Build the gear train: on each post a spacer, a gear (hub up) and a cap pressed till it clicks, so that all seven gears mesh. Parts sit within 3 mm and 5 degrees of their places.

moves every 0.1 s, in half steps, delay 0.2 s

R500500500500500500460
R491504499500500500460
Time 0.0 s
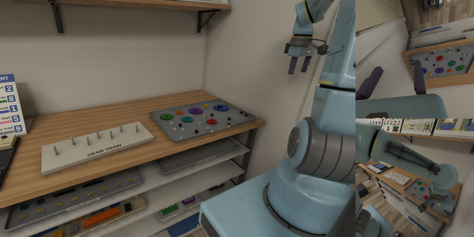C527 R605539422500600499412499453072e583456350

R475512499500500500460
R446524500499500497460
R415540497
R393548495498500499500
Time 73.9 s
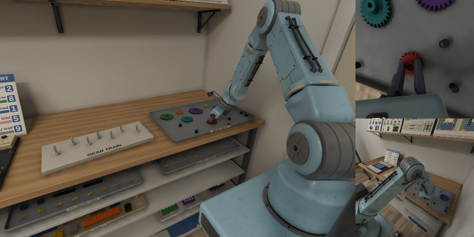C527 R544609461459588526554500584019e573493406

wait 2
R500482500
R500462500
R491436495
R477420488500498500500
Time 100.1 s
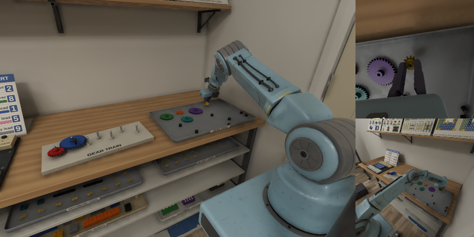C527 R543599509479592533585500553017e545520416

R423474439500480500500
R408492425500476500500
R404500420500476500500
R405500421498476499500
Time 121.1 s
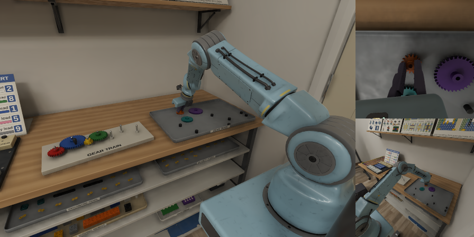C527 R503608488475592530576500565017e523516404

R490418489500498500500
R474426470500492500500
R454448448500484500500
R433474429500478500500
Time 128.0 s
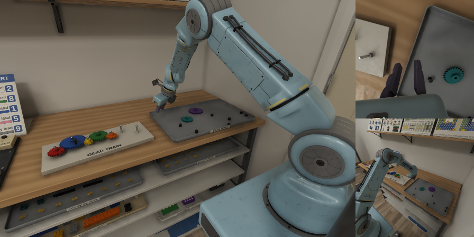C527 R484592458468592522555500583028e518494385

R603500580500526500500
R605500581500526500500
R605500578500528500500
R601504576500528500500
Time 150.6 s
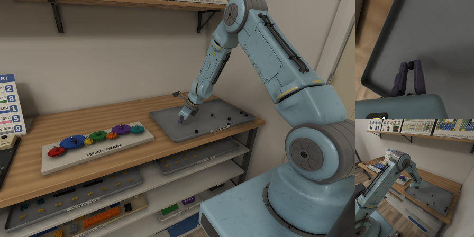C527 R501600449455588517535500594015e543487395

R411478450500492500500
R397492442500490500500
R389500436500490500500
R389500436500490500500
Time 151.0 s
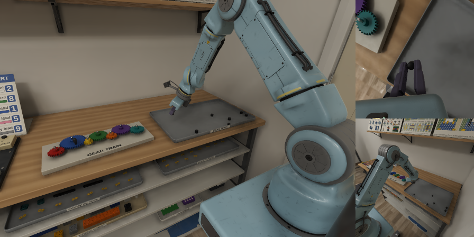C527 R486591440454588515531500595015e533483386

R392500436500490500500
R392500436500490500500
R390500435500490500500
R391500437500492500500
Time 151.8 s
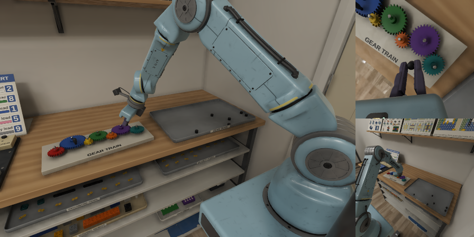C527 R435591411453588508515500599015e504492365

R391500437500490500500
R391500437500490500500
R392500436502490501500
R398502440502492501500
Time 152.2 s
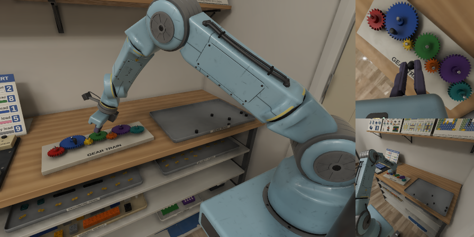C527 R415591399453588504509500600015e491502354

R412506448500492500500
R432510461499494502500
R458516477499496502500
R480518487
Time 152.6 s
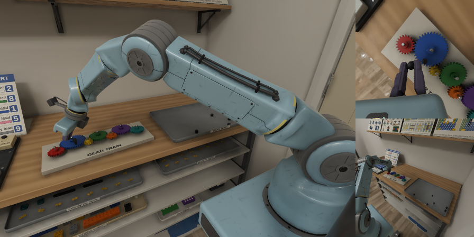C527 R394592387453588501503500600015e482516347

R494512499
hold
hold
hold
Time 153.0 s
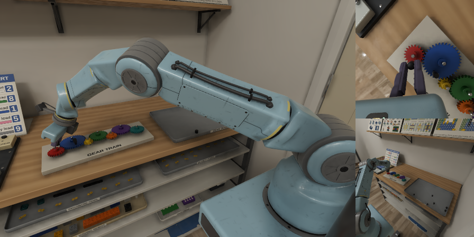C527 R390595385452588500502500600015e480519347

hold
R500500500
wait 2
R490502501
R482502503
R481504505
R485502505502500501500
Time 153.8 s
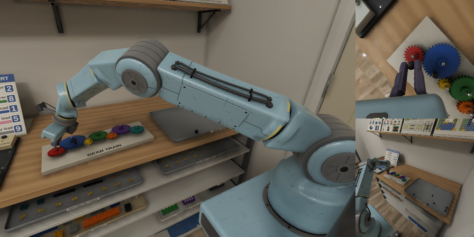C527 R389595385452588500501501600015e479522347

R491508504
R496514500
R500518500
R500520500
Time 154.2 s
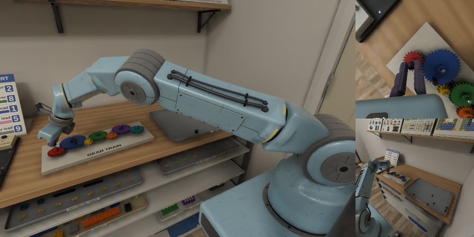C527 R386597386452588501501500600015e478526348

R500520500
R500516500
R499516502
hold
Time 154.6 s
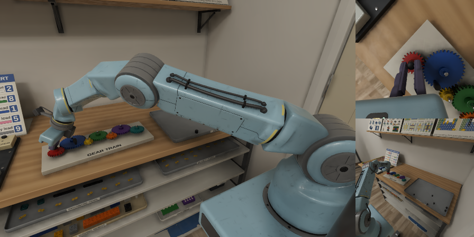C527 R386600385452587501501500600015e478527348

hold
R499504502
R499496502
R499492502
hold
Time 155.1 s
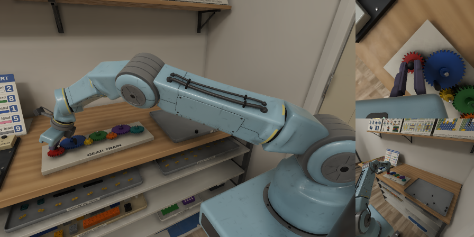C527 R386600385452588501501500600015e478527348

hold
R501496503500500500510
R500500504500500500509
hold
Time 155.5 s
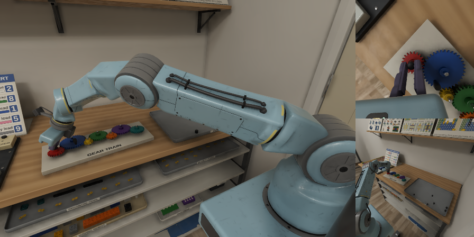C527 R386600385452588501501500600015e478527348

hold
hold
hold
hold
R502484501
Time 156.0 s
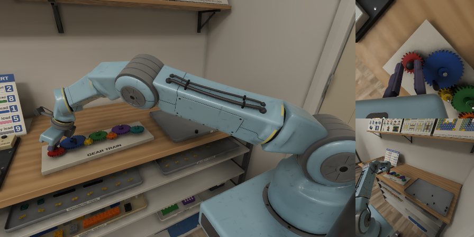C527 R386600386452588501501500600024e478528349

R510468504
R534462514500504500500
R560470525500508500500
R588480540500512500500
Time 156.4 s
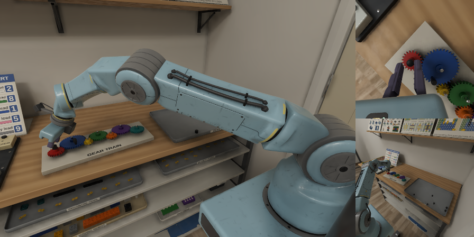C527 R389594387452588501502500600024e480521348

R606494549500514500500
R616500552500516500500
R619500552500516500500
R619500552498514499500
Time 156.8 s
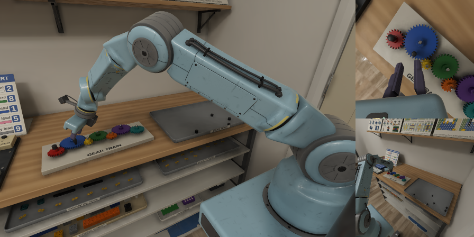C527 R410592397452588506513500599024e490503352

R619502552498514499500
R615502550500516500500
R617500551501516498500
R617500553499516497500e577462559
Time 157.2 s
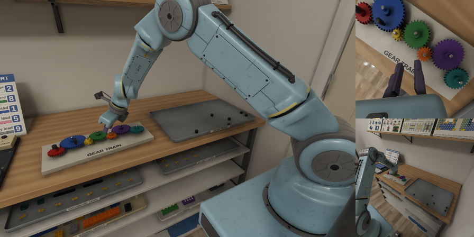C527 R436592408453587512524500597024e503490362

R614500551498514499500e582468562
R617500553500514500500e585472560
R619500552500516500500
R619502552500516500500
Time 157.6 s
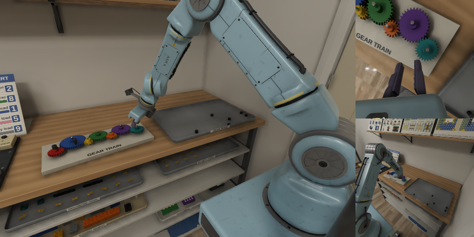C527 R461592419455588517534500594024e521483375

R619502552500514500500
R619502552500514500500
R615500550500516500500
R619500552498516499500
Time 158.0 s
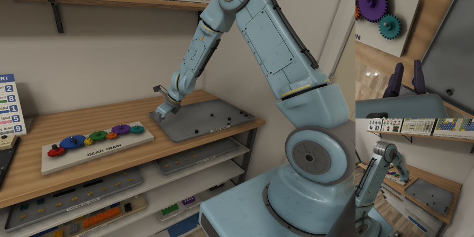C527 R487592430457588522545500590024e543480387

R619500552498516499500
R617502551500514500500
R619502552500514500500
R617500551500516500500
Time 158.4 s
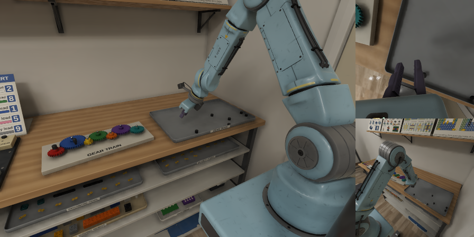C527 R512592441460588526555500584024e559478391

R615498550500516500500
R619500552500516500500
R615502550500514500500
R615500550500514500500
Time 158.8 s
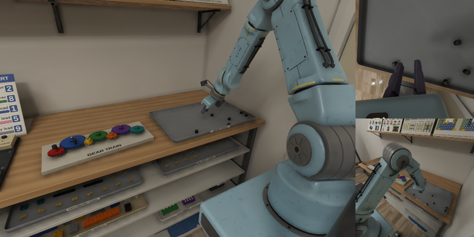C527 R538592452463588531564500577024e570479393

R617500551500516500500
R609506548500516500500e542520519
R594518541501512498500e542526523
R568538530501508498500e541534530
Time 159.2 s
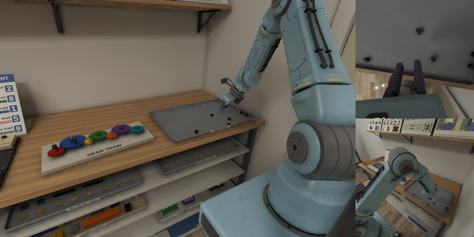C527 R562592463466588535572500569024e578482396

R539552517500506500500
R516546508
R503532502
R500514500
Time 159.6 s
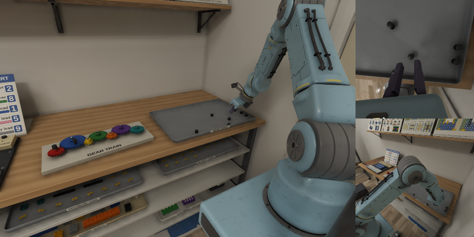C527 R573601467468588536575500566024e586489402

hold
R498500499
hold
hold
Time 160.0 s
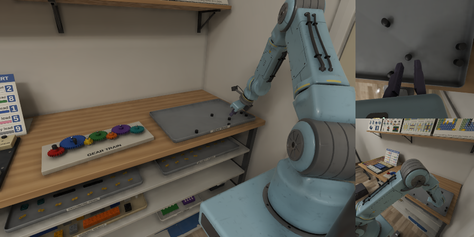C527 R573603467468588536575500566024e587490403

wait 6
R495506504
R489514507
R483524508
R484530507
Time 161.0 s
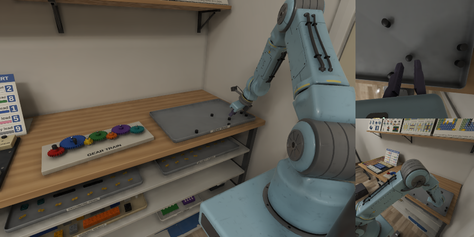C527 R571605468468588536575500566024e587492404

R491526504
R496516500
R498508499
hold
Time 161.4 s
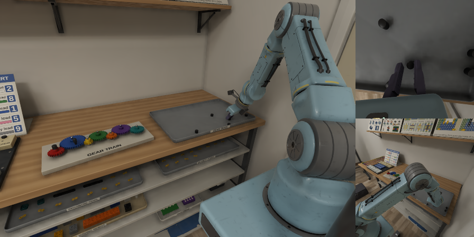C527 R569610469468588536575500566024e588496407

hold
R501500498500500500476
hold
R500500500
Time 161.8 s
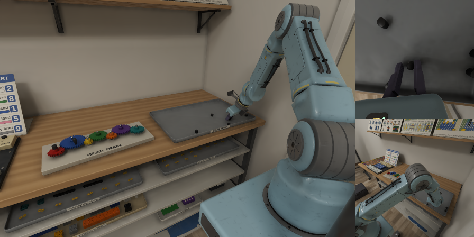C527 R569610469468588536575500566022e588496407

hold
hold
hold
R500484500
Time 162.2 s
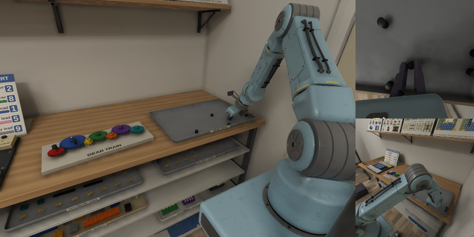C527 R569610469468588536575500566015e588496407

R498464499
R495436497
R487420494500498500500
R462426486500494500500
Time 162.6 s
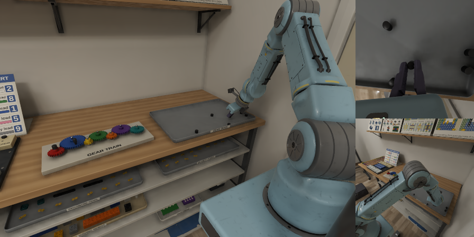C527 R569603469468588536575500566015e584490403

R433448475500492500500
R407476464498488499500
R391492456500486500500
R381502453500486500500
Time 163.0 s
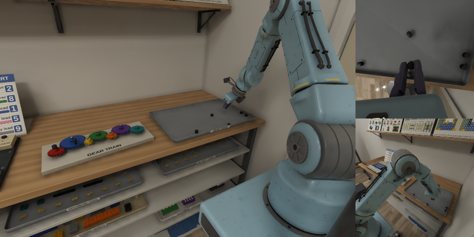C527 R556591464466588534571500570015e573481396

R381504453500486500500
R381502453500484500500e457496490
R385500455500484500500e457498490
R381502453500486500500
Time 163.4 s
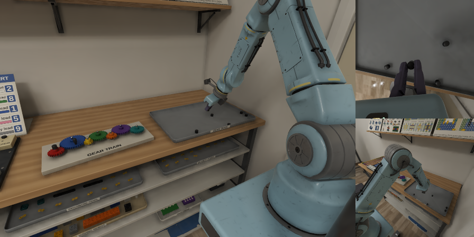C527 R530591453463588530563500578015e564479393

R379502452500486500500
R381502453500484500500
R385500455499484502500
R383502454499486502500
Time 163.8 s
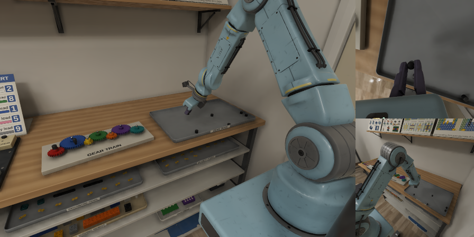C527 R504592443460588526554500584015e550480390

R383502454500486500500
R381502453500486500500
R381500453500486500500
R386500453500486500500
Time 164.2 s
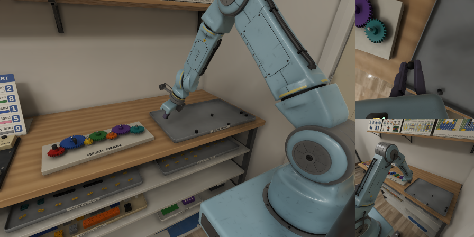C527 R479592433457588521544500590015e532482384

R384502452500484500500
R383502454502484501500
R383502454502486501500
R381500453500486500500
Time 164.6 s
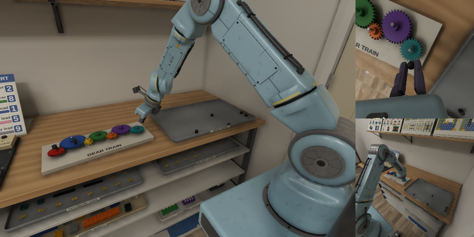C527 R454593423455588516534500594015e514487374

R384500452500486500500
R386502453500486500500
R384502452500484500500
R387502454502484501500
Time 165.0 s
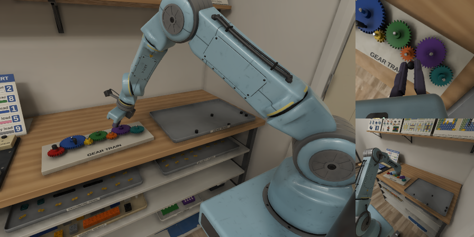C527 R428593413454588511524500597015e498497362

R391500456501486503500
R405500463499490502500
R424500470500490500500
R450500481
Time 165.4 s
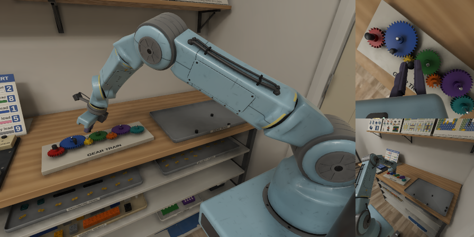C527 R405593403453588506514500599015e487511355

R470500488502496501500
R487500494
hold
hold
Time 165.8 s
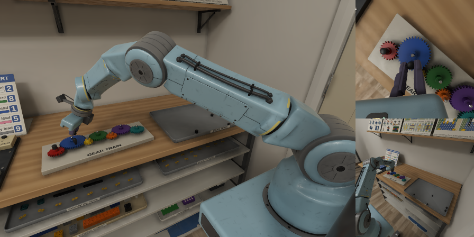C527 R397593400453588505510499599015e483517354

hold
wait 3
R488502504
R479506508
R480512509
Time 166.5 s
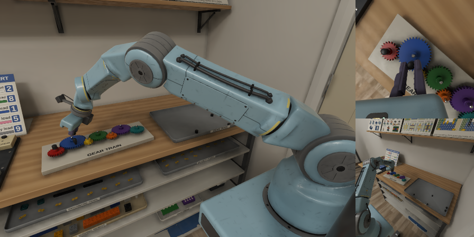C527 R396593400452588505510499599015e483518354

R490512505
R496514502
R499516502
R500518500
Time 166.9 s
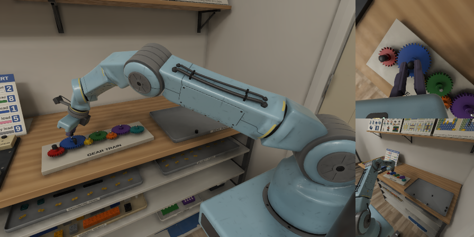C527 R394596402452588505510499599015e481523356

R500520500
R500522500
R500518500
hold
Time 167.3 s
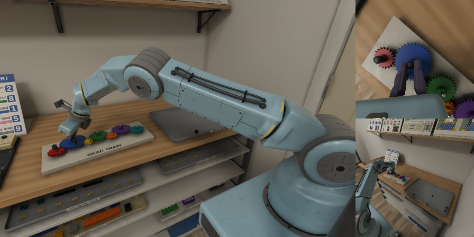C527 R394600401452588505510500599015e481525356

hold
R499504502
R499494502
R499492502
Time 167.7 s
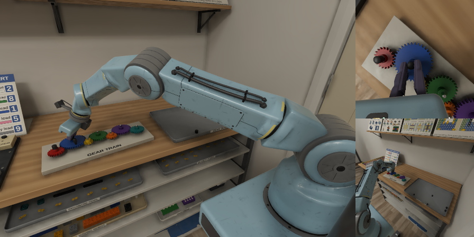C527 R394600401452588505510500599015e481525356

hold
hold
R501496503499500502510
R500500504499500502509
hold
